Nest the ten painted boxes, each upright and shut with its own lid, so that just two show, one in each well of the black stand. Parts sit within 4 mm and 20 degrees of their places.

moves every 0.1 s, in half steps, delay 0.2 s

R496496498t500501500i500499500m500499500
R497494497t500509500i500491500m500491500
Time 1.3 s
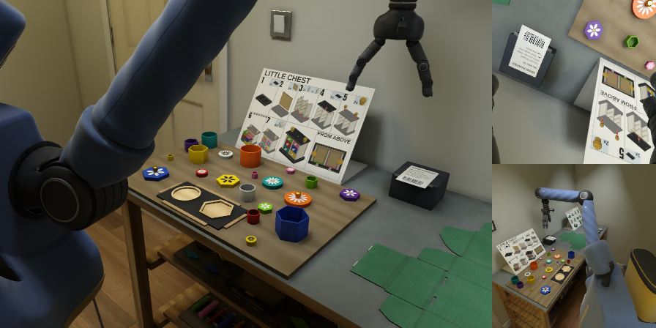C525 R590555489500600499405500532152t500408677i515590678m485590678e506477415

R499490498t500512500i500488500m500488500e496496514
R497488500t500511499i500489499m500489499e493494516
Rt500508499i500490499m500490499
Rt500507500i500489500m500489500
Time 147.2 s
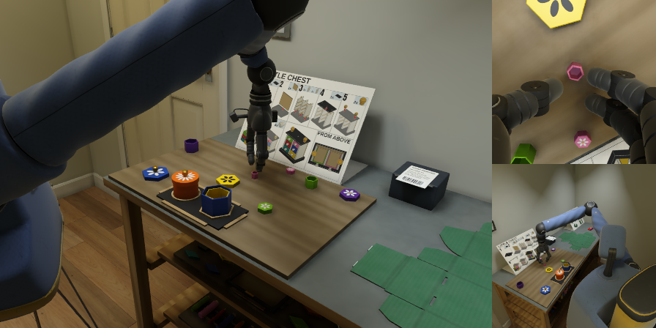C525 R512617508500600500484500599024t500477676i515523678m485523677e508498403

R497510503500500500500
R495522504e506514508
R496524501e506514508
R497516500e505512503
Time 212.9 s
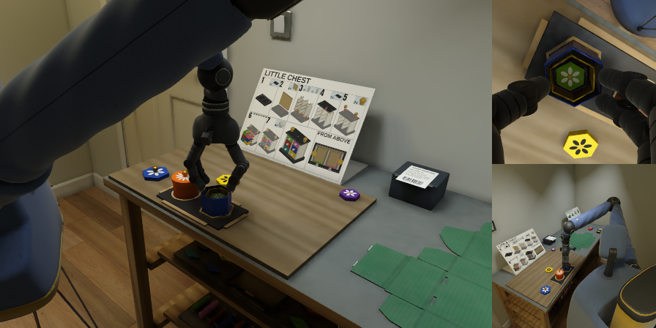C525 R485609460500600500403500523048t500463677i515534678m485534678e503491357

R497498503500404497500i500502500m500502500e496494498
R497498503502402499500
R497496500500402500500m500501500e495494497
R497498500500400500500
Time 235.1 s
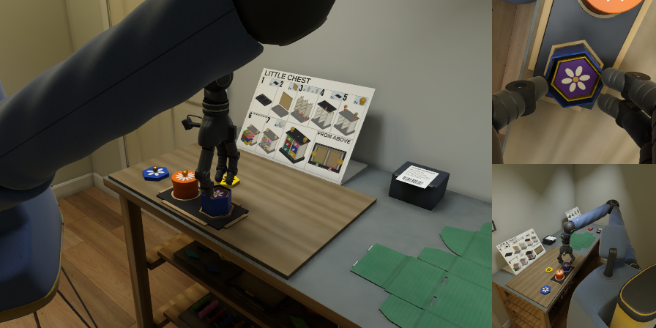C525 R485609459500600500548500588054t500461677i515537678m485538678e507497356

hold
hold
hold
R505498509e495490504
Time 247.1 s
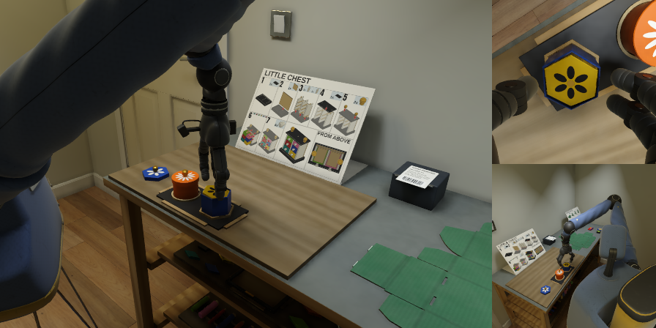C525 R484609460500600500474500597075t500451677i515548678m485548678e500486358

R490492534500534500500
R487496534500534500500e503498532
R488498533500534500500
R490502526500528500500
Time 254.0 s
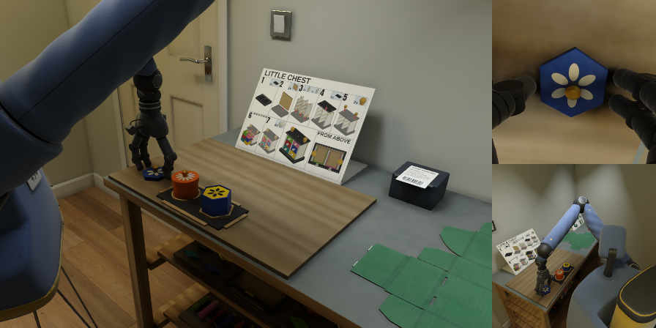C525 R436625510500600500421500561080t500448677i515550678m485550678e489485429

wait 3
Rt500505500i500495500m500495500
hold
hold
Rt500505500i500495500m500495500
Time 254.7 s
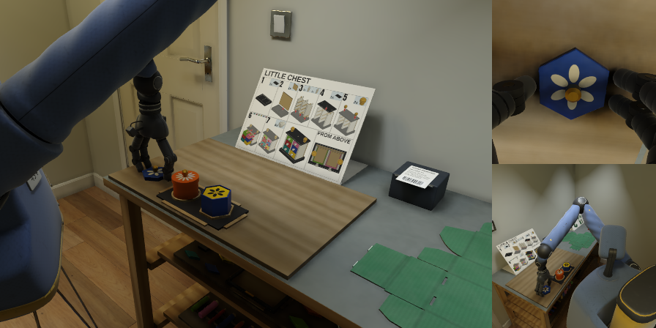C525 R436626510500600500421500561079t500448677i515550678m485550678e489486430

Rt500505500i500495500m500495500
Rt500505500
Rt500502500i500499500m500499500
Rt500503500i500499500m500499500
R497500500i500498500m500498500
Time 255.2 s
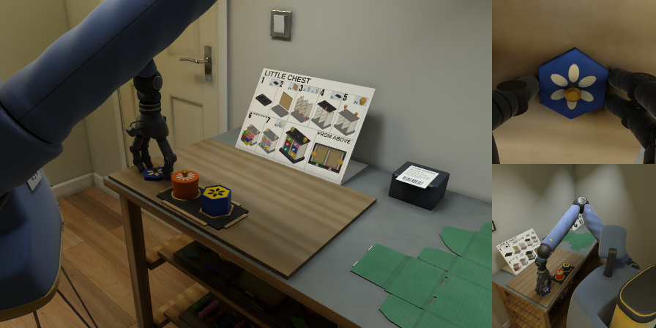C525 R436626510500600500421500561070t500452677i515544678m485544678e489486430

R497498500
R497492500
R497482500e495488491
R499468498500498500500
R500454497500494500500
R511442488502490499500
R527434473500486500500e494462433
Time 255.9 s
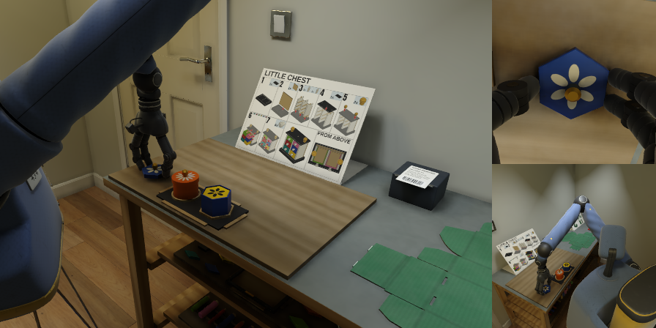C525 R436622509500600500420500561069t500452677i515544678m485544678e488483428

R546434455500484500500
R560442441499482498500
R569456430499480498500e512480395
R574466426499480498500e512486392
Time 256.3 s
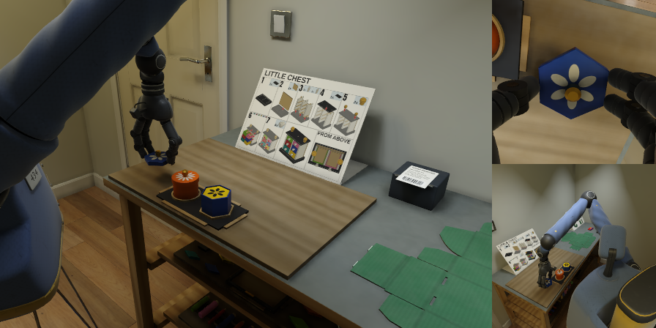C525 R442609504500600501415500553069t500452677i515544678m485544678e487475413

R574474426499480498500e512492395
R576480425499480498500e509498397
R577484424499480498500e507502398
R579488422497480500500e507506401
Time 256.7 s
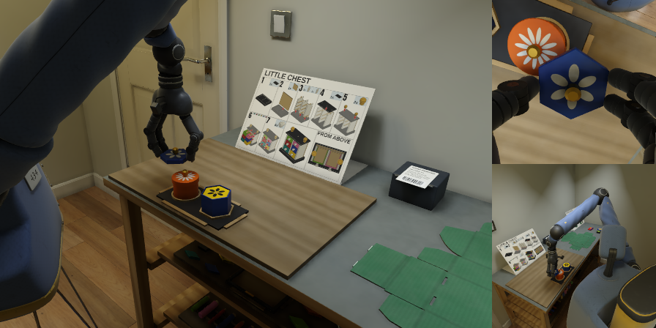C525 R457602488500600501408500540069t500452677i515544678m485544678e490472390

R571496429497482500500e504508414
R563502438499484498500e504512429
R546510455499488498500e506514451
R527520473499492498500
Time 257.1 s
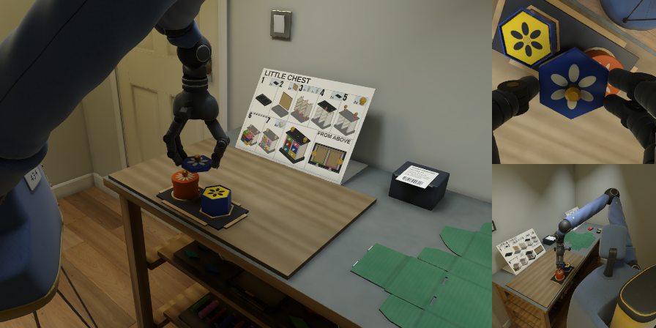C525 R474600471499600501403499526069t500452677i515544678m485544678e491473368

R513520487
R503508497
hold
R496498501500500497500
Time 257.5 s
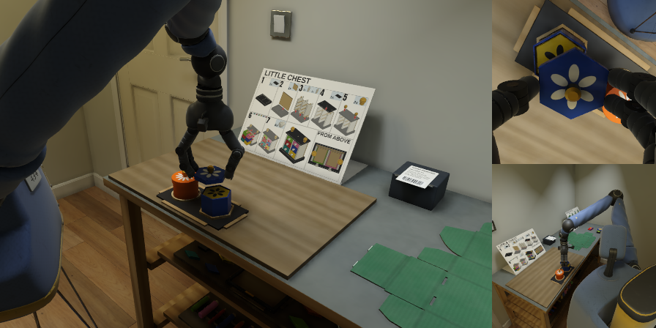C525 R481603464499600500402499519069t500452677i515544678m485544678e492476361

hold
R498498501
R503502497
R507508489
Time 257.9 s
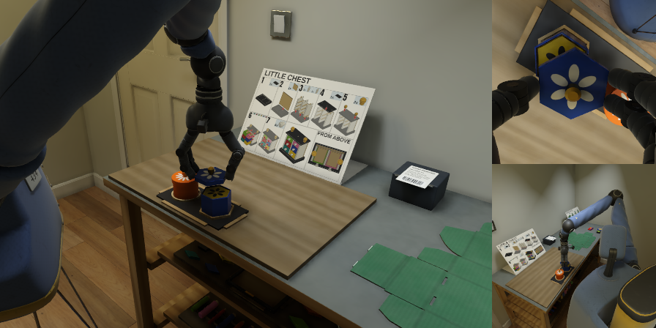C525 R481604464500600501402500519069t500452677i515544678m485544678e492476361

R510514484
R512518483
R509518485
R504516492
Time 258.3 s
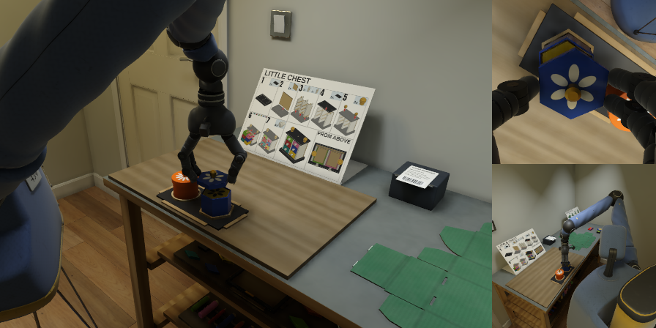C525 R483606462500600501402500519069t500452677i515544678m485544678e493478360

R500512497
R498510501
R498510501
R498516501e508506506
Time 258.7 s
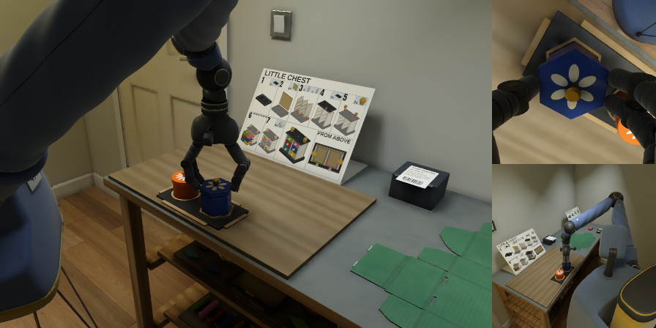C525 R484610459500600501402500519069t500452677i515544678m485544678e495480358

R498514501
R500506503
hold
hold
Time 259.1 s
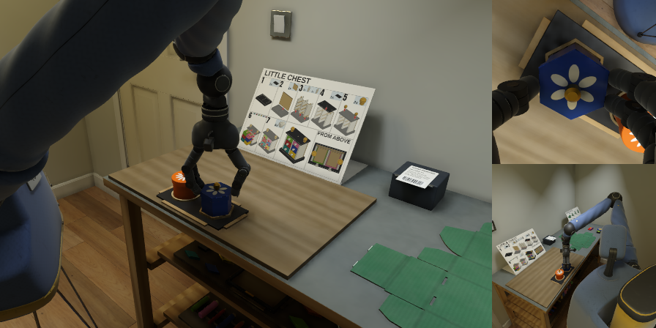C525 R485613460500600500402500519069t500452677i515544678m485544678e497481360

R498498501
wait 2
Rt500502500i500499500m500499500
Rt500499500i500499500m500499500
Rt500498500i500502500m500502500
Rt500497500i500503500m500503500
Rt500496500i500504500m500505500
Rt500494500i500507500m500507500
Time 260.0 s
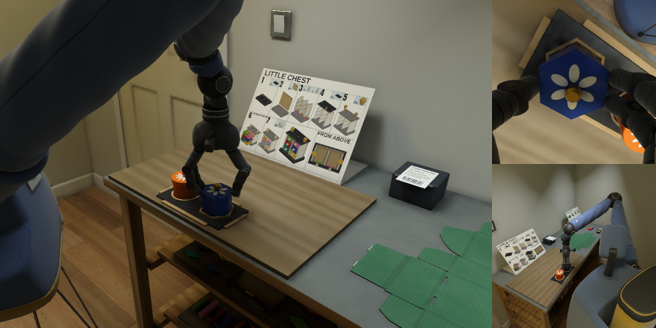C525 R485613460500600501402500519071t500452677i515545678m485545678e497481360

hold
hold
Rt500499500
hold
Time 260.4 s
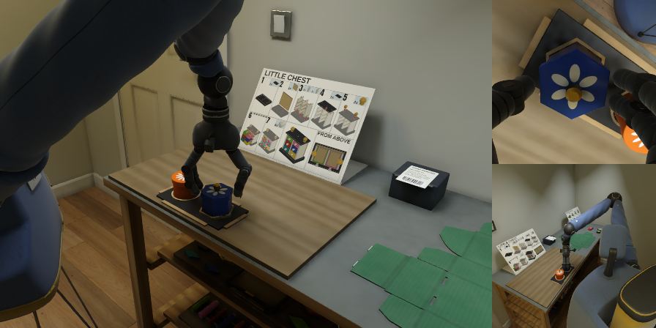C525 R485613460500600501402500519082t500446677i515551678m485551678e497481360

hold
R497494500
R497488500
R497478503
R497472503
R498470501
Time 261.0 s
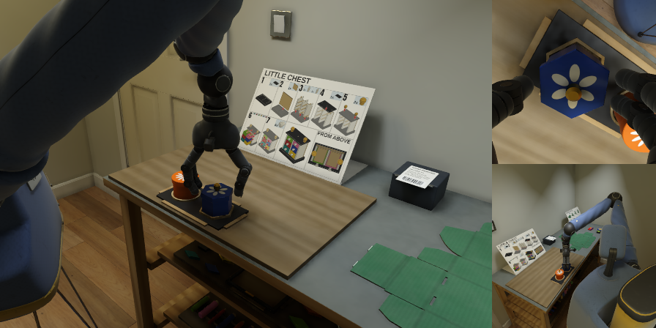C525 R485612459500600501402500519085t500445677i515552678m485552678e496481359

R498470501
R497470500
R497476500
hold
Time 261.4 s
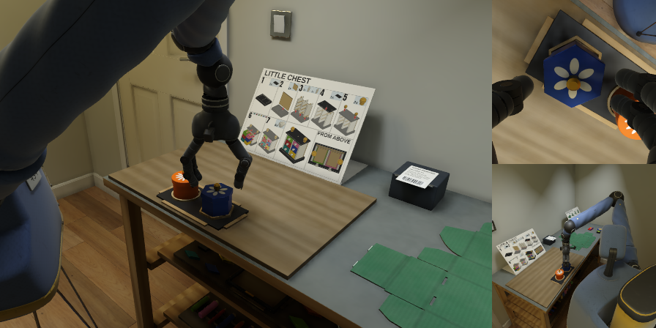C525 R485606460500600501402500519085t500445677i515552678m485553678e494479357

hold
hold
R498486501t500492500i500509500m500509500e492492496
R497474500t500488500i500513500m500513500
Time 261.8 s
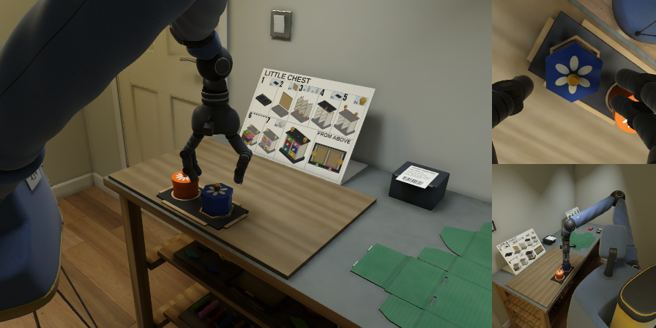C525 R485604460500600501402500519085t500445677i515552678m485553678e493478357

R493462498
R489454493
R480442482
R472434472e460474455
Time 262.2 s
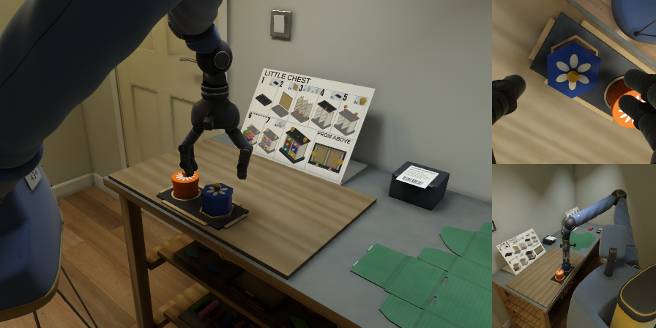C525 R485599459500600501402500519105t500435677i515563679m485563679e490475355

R461434459e454474444
R455438452e456482437
R456448453e462488441
R460456458498498501500
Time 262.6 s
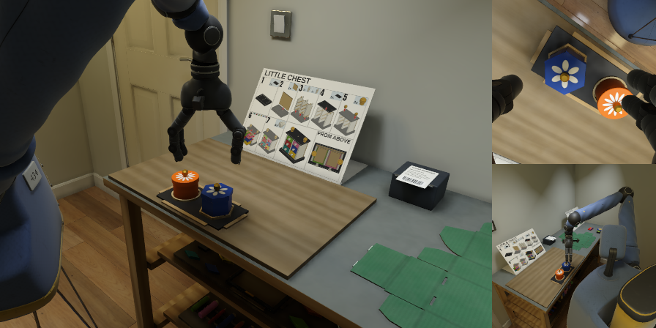C525 R479586453501600501402501519109t500434677i515565678m485565678e482470345

R469470469
R478480479
R487488490
hold
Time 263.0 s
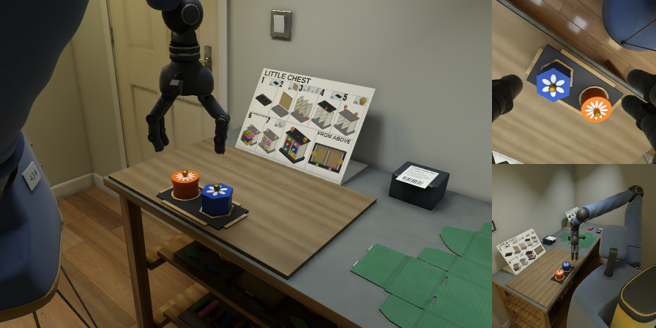C525 R471577444501600501402501519109t500434677i515565678m485565678e475467334

hold
hold
hold
hold
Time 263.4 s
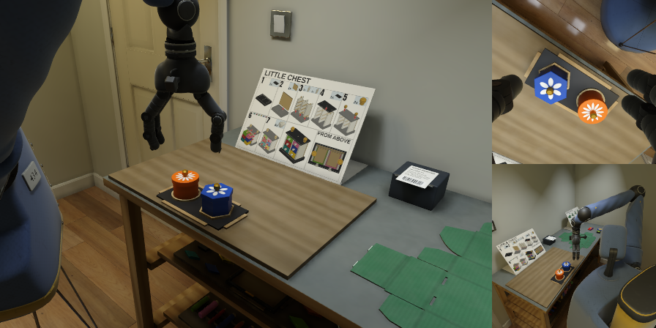C525 R470576443500600501402500519109t500434677i515565678m485565678e474467333

hold
hold
hold
hold
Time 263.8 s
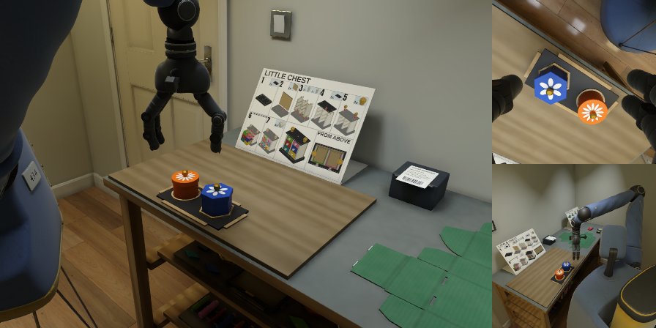C525 R470576443500600500402500519109t500434677i515565678m485565678e474467333

hold
hold
hold
hold
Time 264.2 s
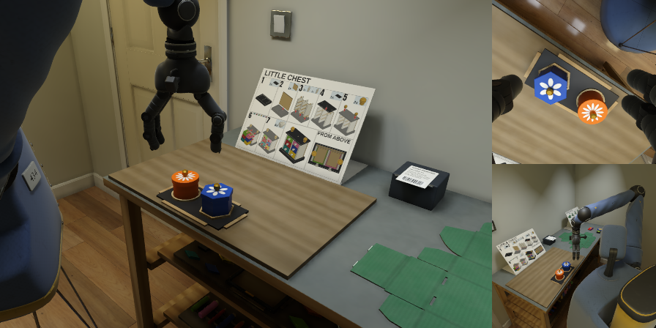C525 R470576443500600500402500519109t500434677i515565678m485565678e474467333

done
